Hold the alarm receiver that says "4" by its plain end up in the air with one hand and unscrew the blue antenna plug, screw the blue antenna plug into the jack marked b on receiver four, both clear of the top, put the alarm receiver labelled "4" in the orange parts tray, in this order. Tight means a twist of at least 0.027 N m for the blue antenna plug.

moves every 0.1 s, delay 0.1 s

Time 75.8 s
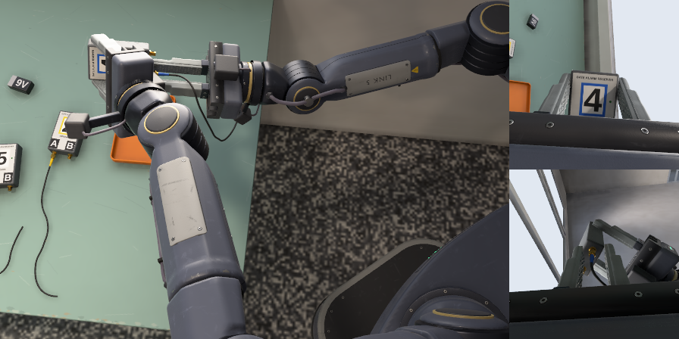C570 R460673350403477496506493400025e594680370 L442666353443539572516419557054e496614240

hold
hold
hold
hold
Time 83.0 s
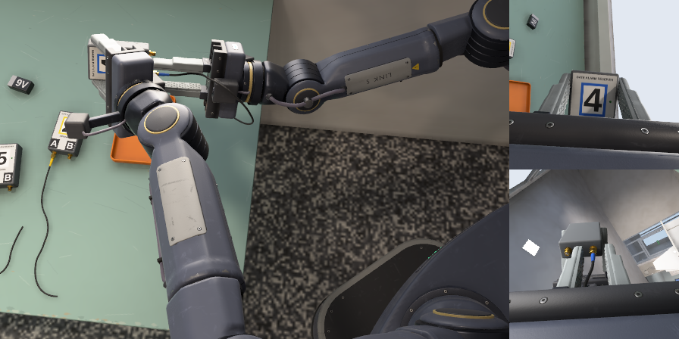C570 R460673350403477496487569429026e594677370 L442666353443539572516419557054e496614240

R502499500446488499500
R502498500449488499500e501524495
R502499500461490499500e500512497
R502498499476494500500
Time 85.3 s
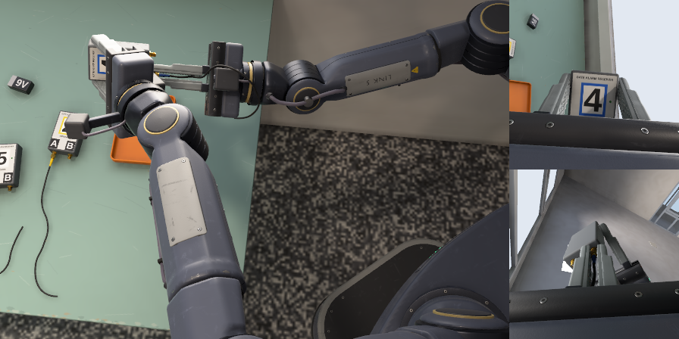C570 R460673350403477496488562423008e593676370 L442666352444540572516419557054e496614240

R502499499554513501500
R502499499555512502500
R501499499554512502500
R501499499554513501500
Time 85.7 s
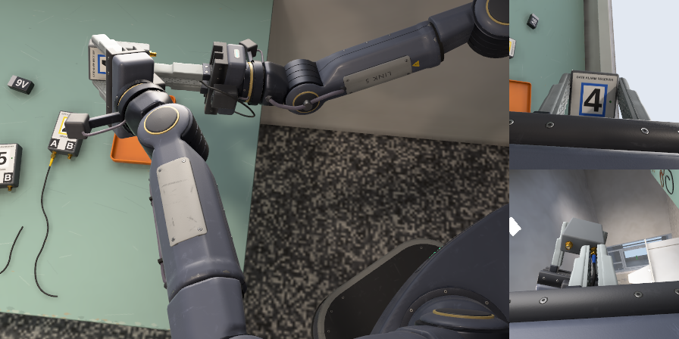C570 R460673350403477496477597494008e591664369 L442666352443540572516419557054e496614240

R502499498553513501500
R502499498554512502500
R501499499554512502500
R501499499554513501500
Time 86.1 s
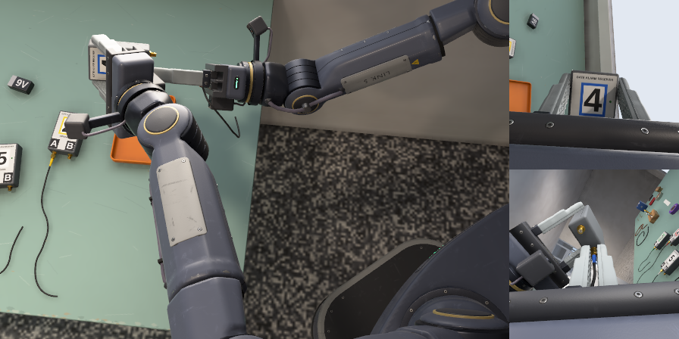C570 R460673350403477496480570569008e588654365 L442666352443540572516419557054e496614240

R502499499554513501500
R502499498555513501500
R501500499554512502500
R501500499554512502500e489483481
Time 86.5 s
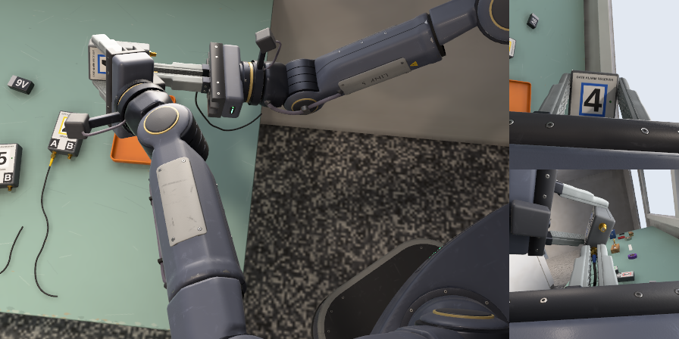C570 R460673350403477496496499600008e585646360 L442666352443540572516419557054e496614240

R502500499555513501500
R502499498554513501500
R502499499553512501500
R501500499554512501500
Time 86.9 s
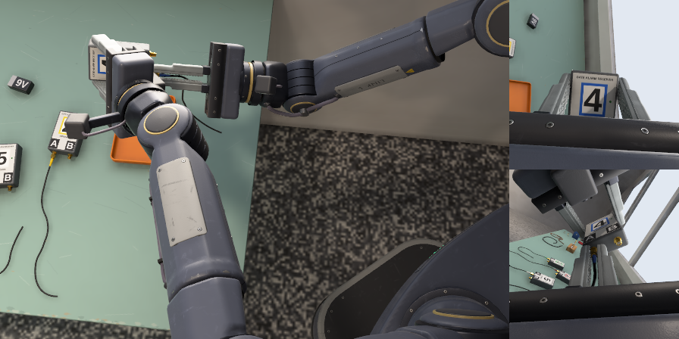C570 R461673350403477496514428568008e581639352 L442666352443540572516419557054e496614240

R501500499554513502500
R502499499554513502500
R502499499554513501500
R502499499554512501500
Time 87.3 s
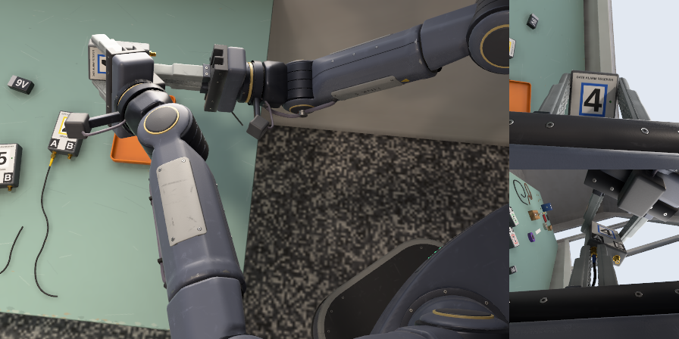C570 R461673350403477496523403493008e577635343 L442666352443540572516419557054e496614240

R501500499555513502500e488497474
R501500499554513502500
R502499499555513502500e494499485
R502499499554513501500
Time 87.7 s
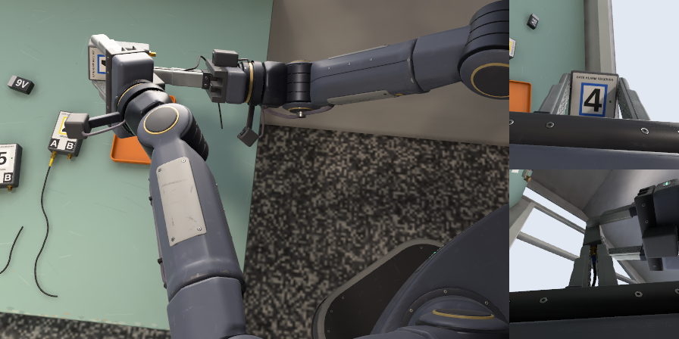C570 R460673350403477496517441421008e573634334 L442666352443540572516419557054e496614240

R502499500551512501500
R501499499539509501500
R501499499524506501518
R502499499511503501500
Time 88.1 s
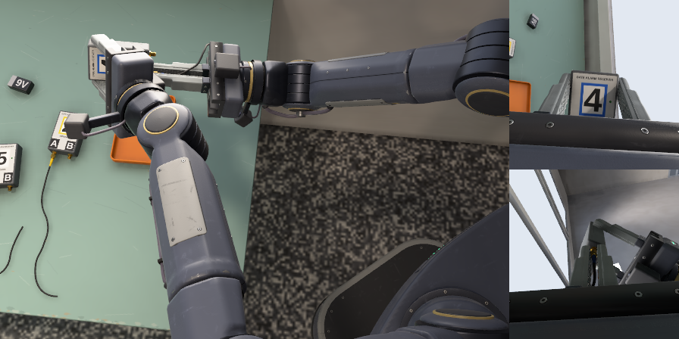C570 R460673350403477496506493400008e571634328 L442666352443540572516419557054e496614240

hold
hold
hold
hold
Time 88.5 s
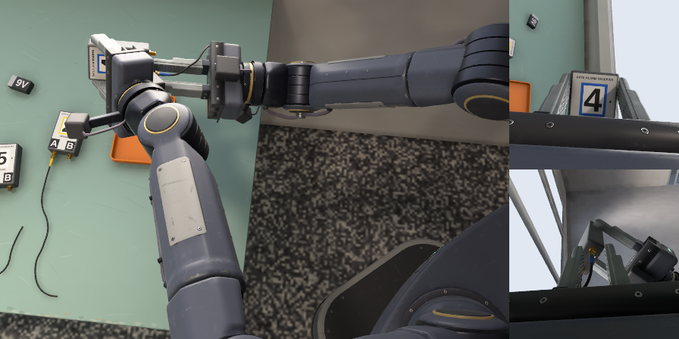C570 R461673350403477496505496400026e571634327 L442666353443539572516419557054e496614240

R502499500497499500500
R502499500478495499500
R501499500458490498500
R501499500447487498500
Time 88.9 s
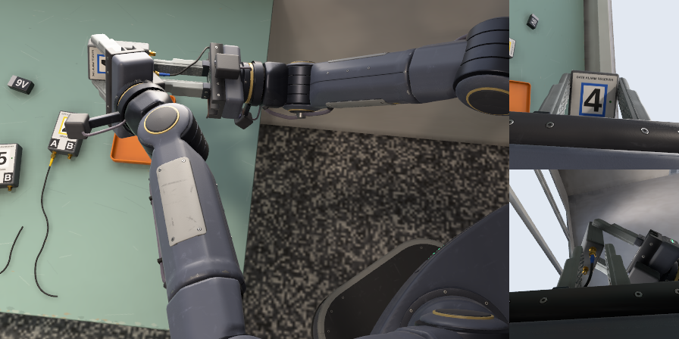C570 R460673350403477496511467406026e572634332 L442666352443539572516419557054e496614240

R502499500445487499500
R502499500446487499500
R502499499447487499500e508506520
R502499500445487498500
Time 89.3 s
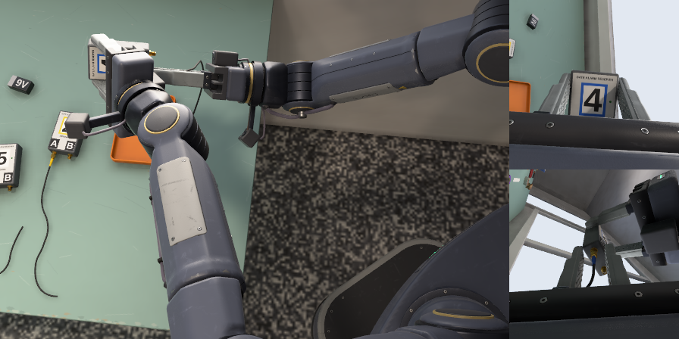C570 R461673350403477497523410463026e576635342 L442666353443539572516419557054e496614240

R502499499446487498500
R502499500446487499500
R501499499446487499500
R501499500445487499500
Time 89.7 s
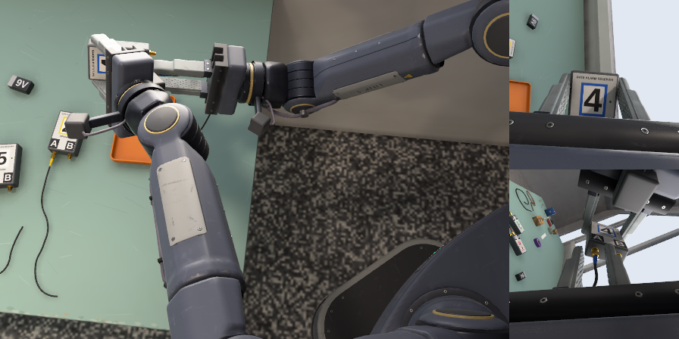C570 R460673350403477497519411542026e581639351 L442666353443539572516419557054e496614240

R502499500446487499500
R502499500446487498500
R502499499445486498500
R502499499446487499500e507517514
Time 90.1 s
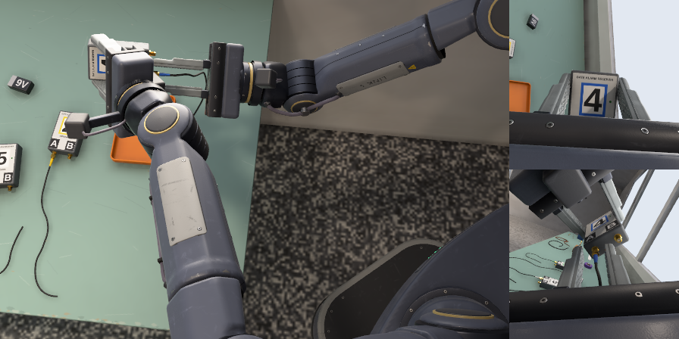C570 R460673350403478496503469595026e585645359 L442666353443539572516419557054e496614240

R502499500446487499500
R502499499446487499500
R502498500447488498500
R502498499446487498500
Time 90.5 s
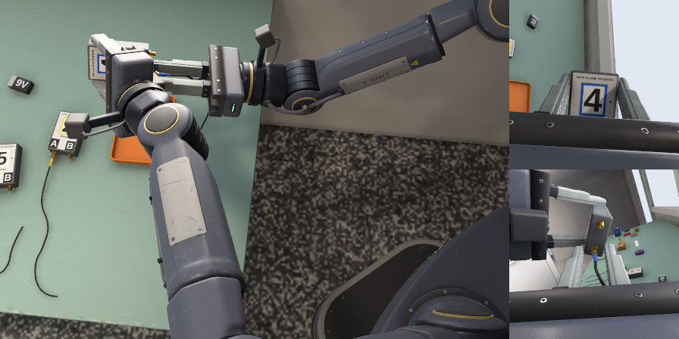C570 R461673350403477496486547587026e588653365 L442666353443539572516419557054e496614240

R501498500446487499500
R501500500445487499500
R502499500445487499500
R502499499446487498500
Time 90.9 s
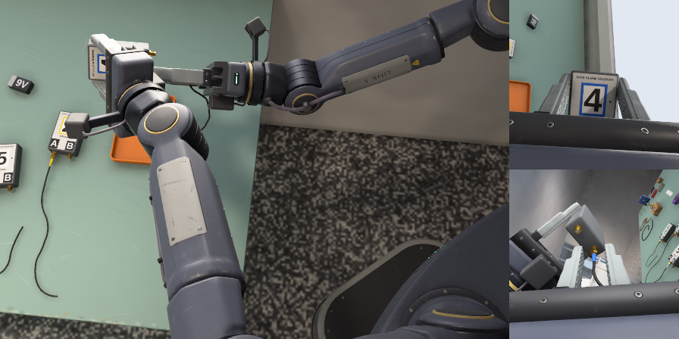C570 R460673350403477496477594523026e591664369 L442666353443539572516419557054e496614240

R502499499446487498500
R502499499446487499500
R502499499446487499500
R502498500446487498500
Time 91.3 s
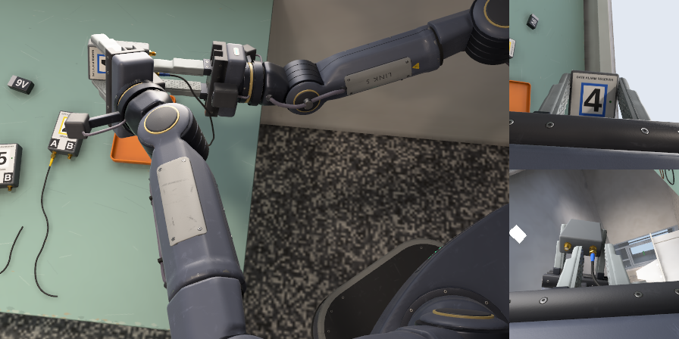C570 R460673350403477496483582445026e593675370 L442666353443539572516419557054e496614240

R502498500445487498500
R502499499446488498500
R502499499449488499500e501521495
R502498499462491499500
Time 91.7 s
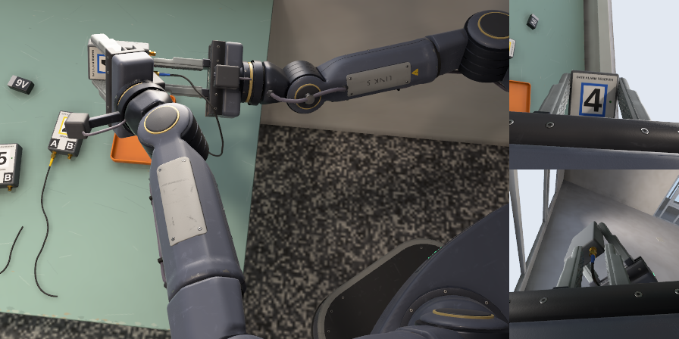C570 R460673350403477496499518402026e594686369 L442666353443539572516419557054e496614240

R502499499477494499500
R502498499489497500500
R502499500
hold
